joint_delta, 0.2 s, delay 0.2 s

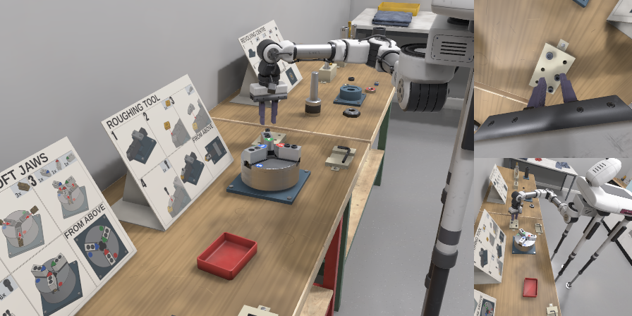R joints 69 91 -86 109 -88 93 -91, 700 -120 94, 0 1 -100, 76 65 1, 27. Torso joints 627. Base. Camera 165 1300 688, 37 -82 -43, -91 -41 -1

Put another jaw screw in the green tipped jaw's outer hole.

R516485473426471479384500 B500500500
